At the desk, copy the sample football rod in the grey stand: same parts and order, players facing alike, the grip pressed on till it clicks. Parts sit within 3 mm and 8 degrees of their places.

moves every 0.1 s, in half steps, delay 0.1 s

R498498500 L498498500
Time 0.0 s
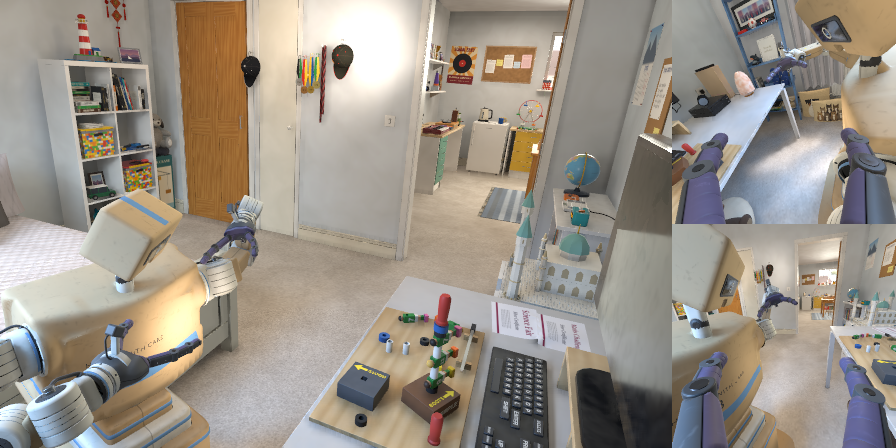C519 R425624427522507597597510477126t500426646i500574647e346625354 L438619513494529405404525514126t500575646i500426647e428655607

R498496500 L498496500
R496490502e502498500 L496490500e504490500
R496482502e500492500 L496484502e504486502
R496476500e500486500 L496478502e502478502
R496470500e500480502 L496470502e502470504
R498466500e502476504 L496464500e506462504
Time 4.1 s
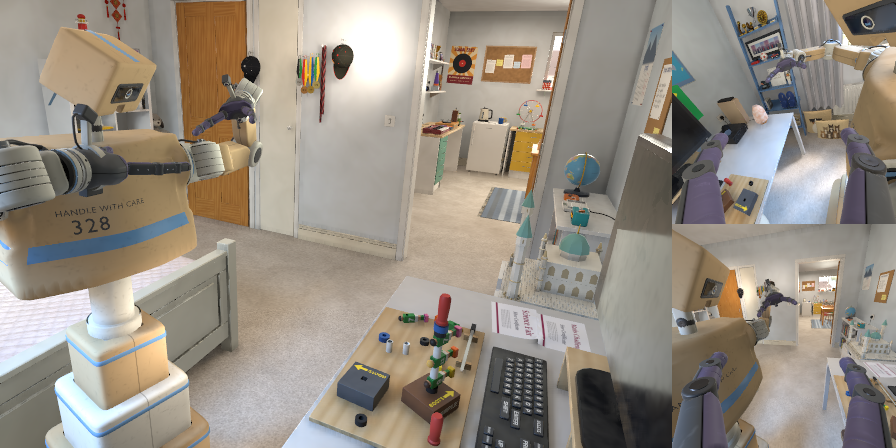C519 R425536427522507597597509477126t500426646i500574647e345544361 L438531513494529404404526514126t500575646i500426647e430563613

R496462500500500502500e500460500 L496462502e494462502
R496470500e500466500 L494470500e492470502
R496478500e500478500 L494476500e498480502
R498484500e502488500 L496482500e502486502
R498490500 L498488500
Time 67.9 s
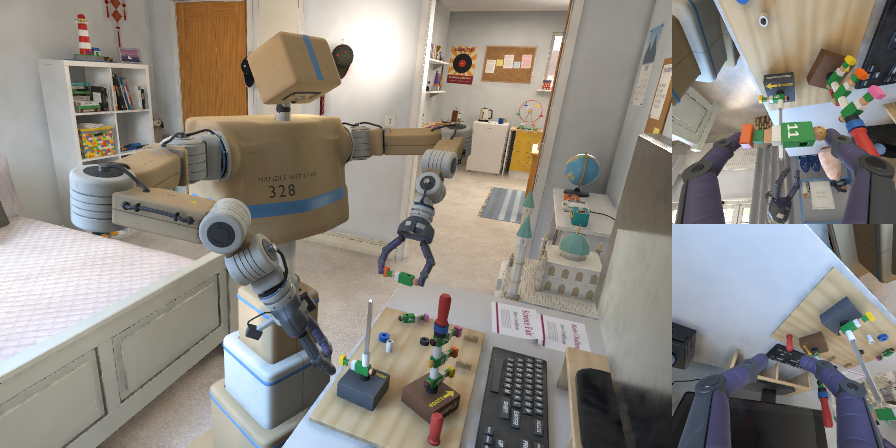C519 R506621410555583507488499599036t500474646i500526647e414550411 L548613484469582452584500446089t500554646i500448647e594541568

L425472430499494498500
L428480434497494500500
L431488439498494501500
L447498454e461498435
L463502470e471500457
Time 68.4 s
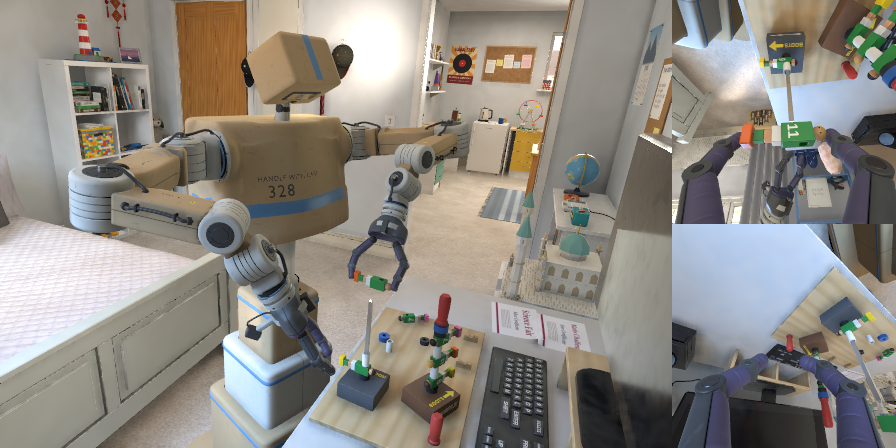C519 R506621410556583507488499599036t500474646i500526647e414550411 L529608466471582451587500450089t500554646i500448647e584537543

L482500486497498500500e485500479
Le494502492
hold
hold
hold
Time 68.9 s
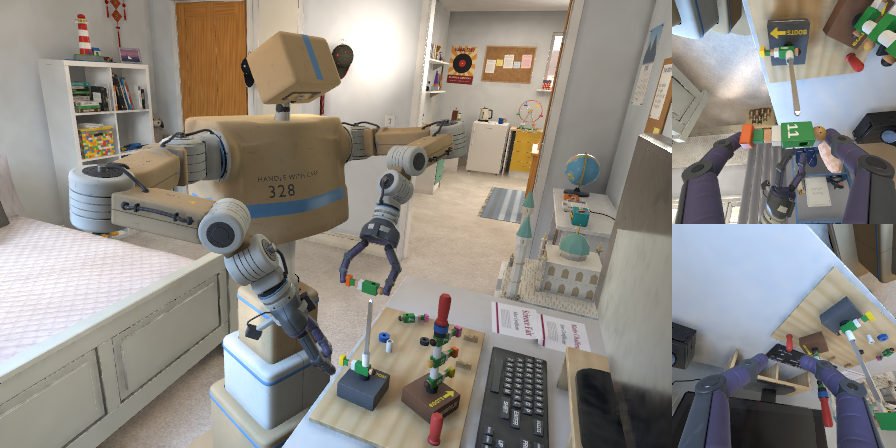C519 R506621410556583507488499599036t500474646i500526647e414549411 L526609463472582450587499451089t500554646i500448647e580536537

hold
L501498504
L502500506
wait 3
L498504504
L495512504
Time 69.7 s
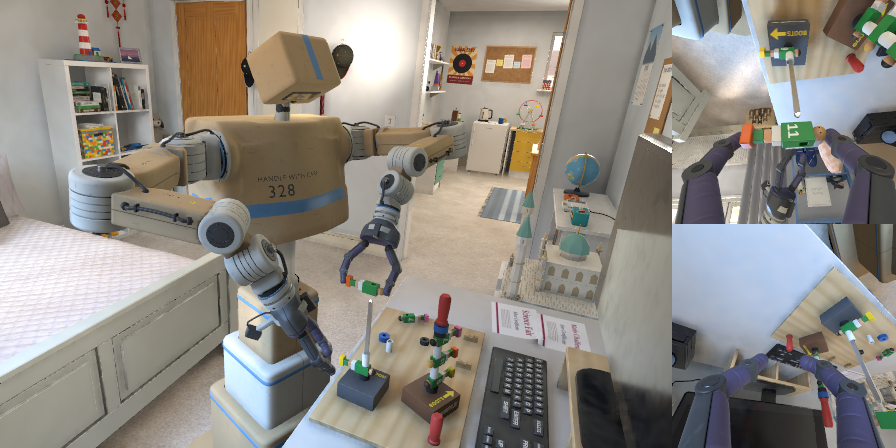C519 R506621410556583507488499599036t500474646i500526647e414550411 L526609463472582450587499451089t500554646i500448647e581537538

L497518502
L500520503
L500522503
L500528503500500500500
L500548503
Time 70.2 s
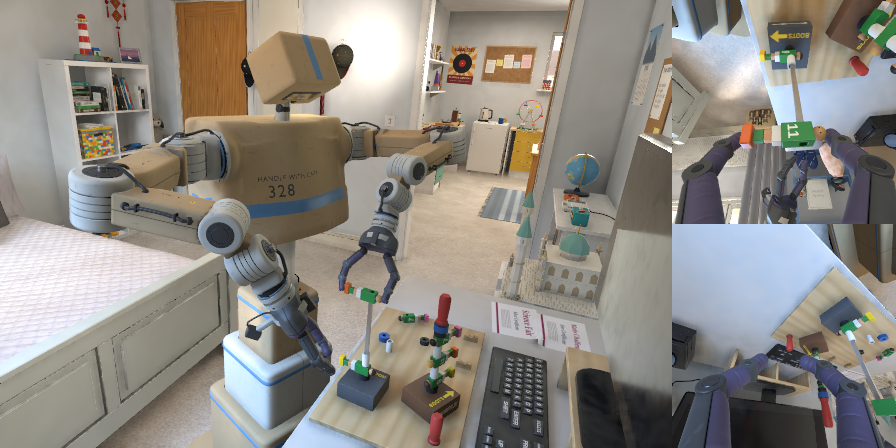C519 R506621410556583507488499599036t500474646i500526647e414550411 L525614463472582450587500451089t500554646i500448647e581540537

L499566506
L499578506
L501584504
L501586504e488560494
L501578504e488554497
